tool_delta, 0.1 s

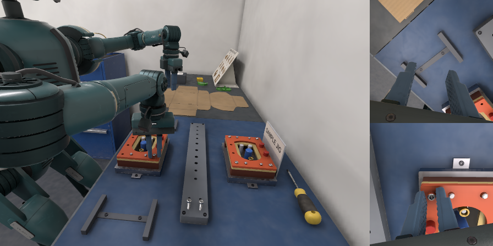R -76 330 479, 0 100 0, -99 0 -16, 15. L -53 225 841, 0 100 0, 54 0 -84, 42. Base. Camera 1202, 2 43 90, 100 -4 0

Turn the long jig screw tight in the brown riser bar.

R500500500500500444500 L500500500 B500500500
